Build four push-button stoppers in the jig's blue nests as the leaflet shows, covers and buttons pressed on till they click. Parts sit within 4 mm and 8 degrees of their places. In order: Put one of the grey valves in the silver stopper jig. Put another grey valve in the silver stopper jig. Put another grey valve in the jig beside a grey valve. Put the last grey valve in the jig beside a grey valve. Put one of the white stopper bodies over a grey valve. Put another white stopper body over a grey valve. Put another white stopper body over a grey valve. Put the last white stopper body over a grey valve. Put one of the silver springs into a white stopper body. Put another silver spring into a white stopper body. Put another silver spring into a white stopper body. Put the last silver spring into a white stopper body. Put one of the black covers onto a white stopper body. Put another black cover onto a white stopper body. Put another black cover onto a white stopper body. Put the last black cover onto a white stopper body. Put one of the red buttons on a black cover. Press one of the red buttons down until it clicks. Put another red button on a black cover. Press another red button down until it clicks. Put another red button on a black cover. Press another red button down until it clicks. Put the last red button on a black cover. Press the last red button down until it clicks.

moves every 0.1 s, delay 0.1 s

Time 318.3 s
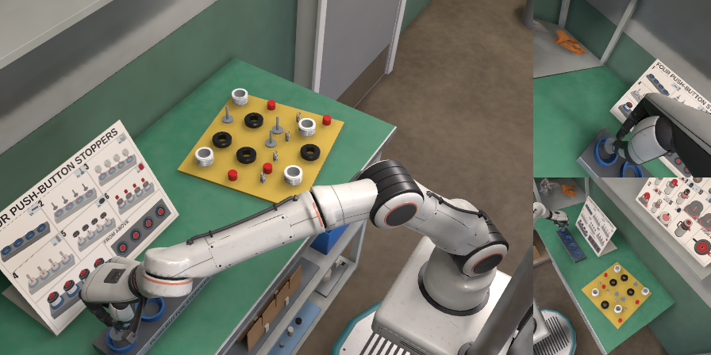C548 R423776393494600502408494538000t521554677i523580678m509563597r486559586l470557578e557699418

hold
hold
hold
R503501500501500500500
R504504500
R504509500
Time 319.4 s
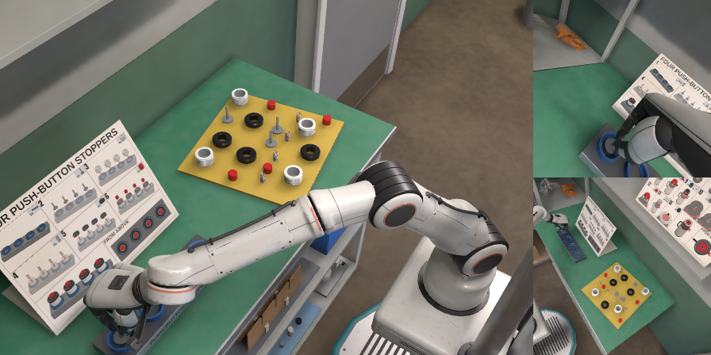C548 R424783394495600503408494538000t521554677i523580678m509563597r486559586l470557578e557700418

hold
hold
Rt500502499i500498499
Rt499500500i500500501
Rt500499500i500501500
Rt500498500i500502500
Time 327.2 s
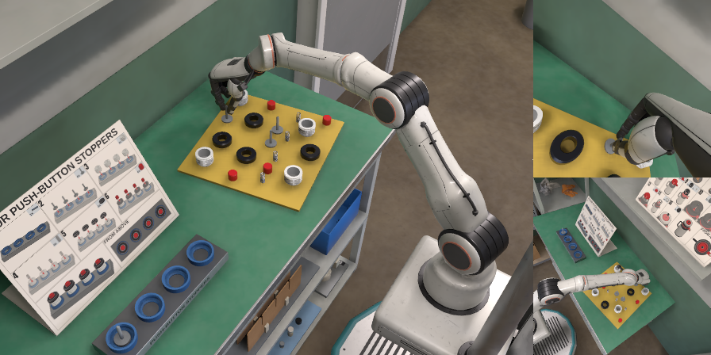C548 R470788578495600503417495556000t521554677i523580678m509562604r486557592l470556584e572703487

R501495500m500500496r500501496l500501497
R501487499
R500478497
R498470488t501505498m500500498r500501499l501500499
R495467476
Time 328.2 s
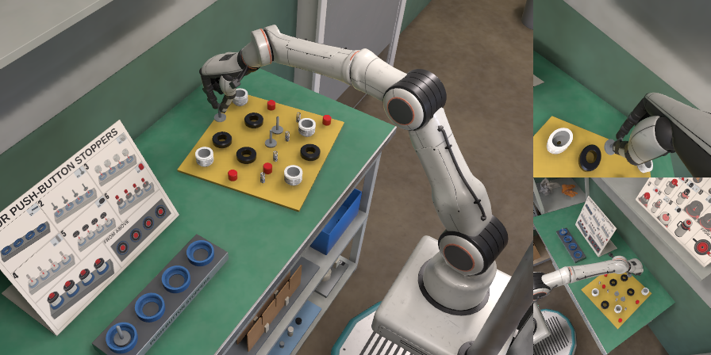C548 R466771557495600503417494556000t521554677i523579679m509562597r486559587l470557578e576691473

R489498448
R489499448
R490499448
R490499448
R489499448
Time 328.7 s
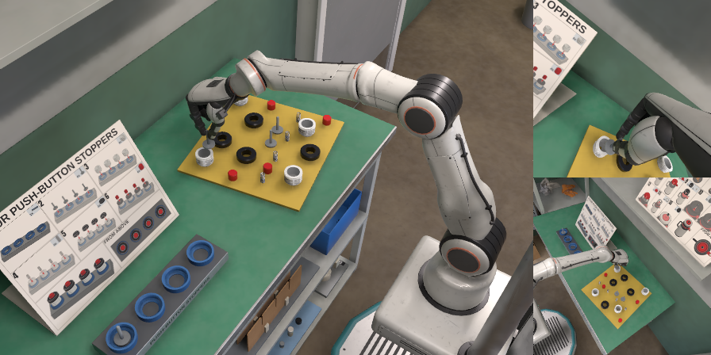C548 R460770529495600504417494556000t521554677i523579679m509562597r486559587l470557578e580684460

R489499448
R489499448
R490500449
R490500448
R490499448
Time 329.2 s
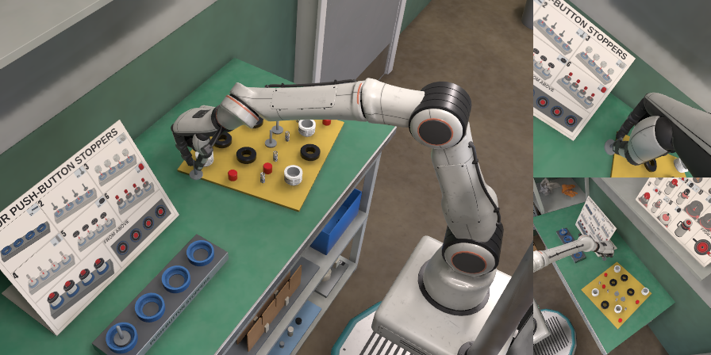C548 R454770500495600504417494556000t521554677i523579679m509562597r486559587l470557578e582681450

R489499448
R489499449
R490499449
R490499449
R490499449t502506499
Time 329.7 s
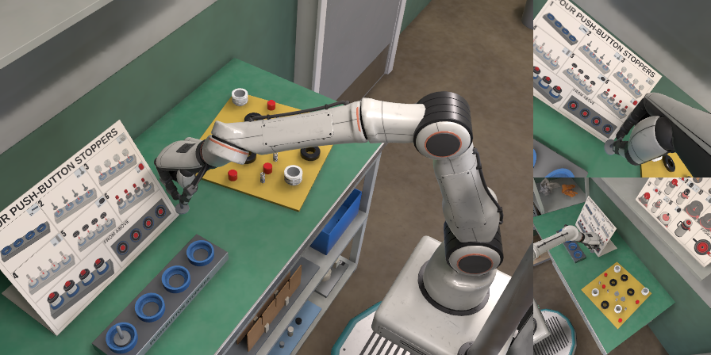C548 R448770472495600504417494556000t521554677i523579679m509562597r486559587l470557578e581681443

R490499449
R490499448
R490499449
R490500449
R490500449
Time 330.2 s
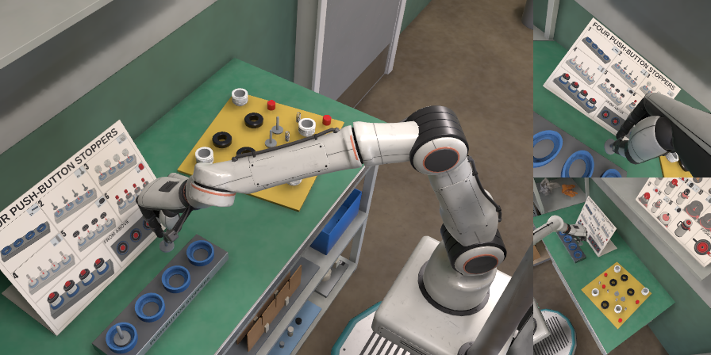C548 R443770443495600504417494556000t521554677i523579679m509562597r486559587l470557578e576683435

R490502450
R491504452
R492507457
R494510470
R497511484
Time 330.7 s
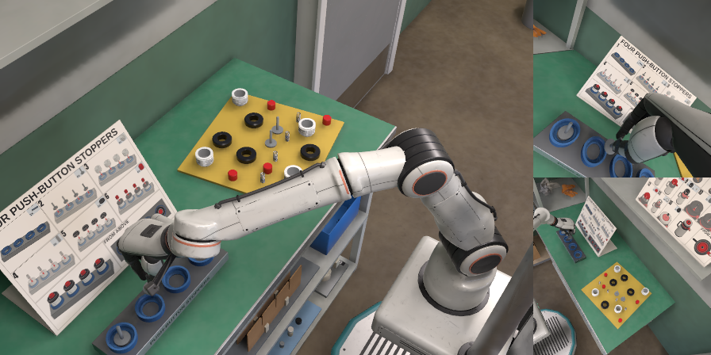C548 R437772416496600504417494556000t521554677i523579679m509562597r486559587l470557578e569688426

R500507495
R501501499
hold
hold
hold
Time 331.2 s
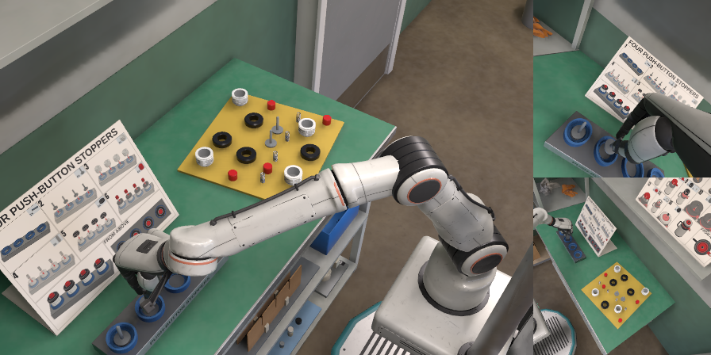C548 R436776412495600504417494556000t521554677i523579679m509562597r486559587l470557578e567690424

hold
R502499501
R502499502
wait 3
R502502500
R502505500
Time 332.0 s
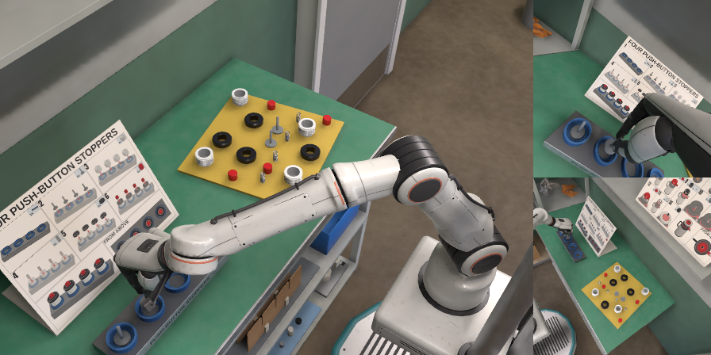C548 R436776412495600504417494556000t521554677i523579679m509562597r486559587l470557578e567690424

R502509501
R501511501
R501511500
R501509500
hold
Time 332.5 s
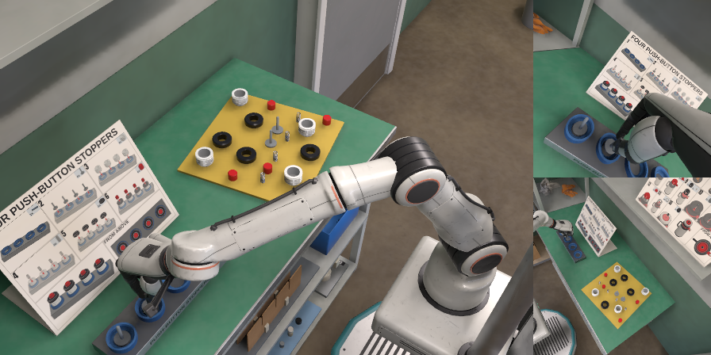C548 R436781412495600504417494556000t521554677i523579679m509562597r486559587l470557578e566691424

R501501501
hold
hold
Rt501504499i500497499
Rt500501500i500499500
Rt500499500i500501500
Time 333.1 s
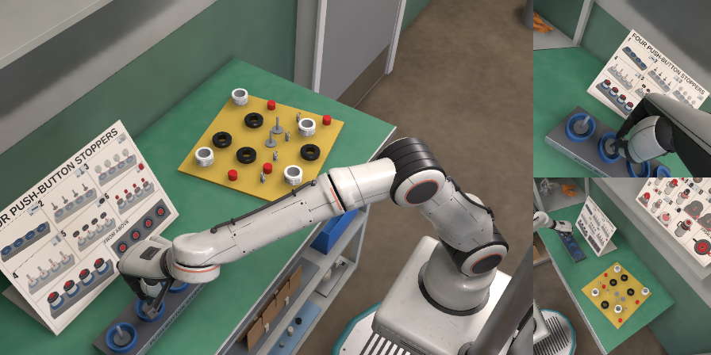C548 R437782412495600504417494556000t521554677i523579679m509562597r486559587l470557578e566691424

Rt500499500i500501500
Rt500498500i500502500
Rt500498500i499503500
Rt500494500i499506500m500500501r500500501l500500501
Rt500494499i499506499m500500503r500500503l500499502
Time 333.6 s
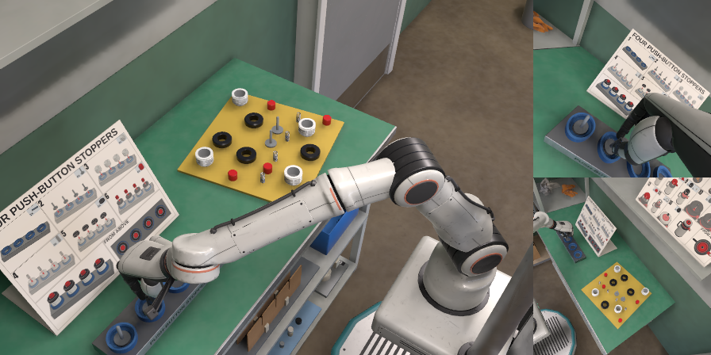C548 R436783413495600504417494556000t521552678i523581679m509562597r486559587l470557578e566691424

Rr500498504
Ri500502500m500500503r500498504l500500502
R502497500m499500503r500500503l500500502
R502489501t501500500m499500503r500500503l500500502
R504482505m500500503l500500502
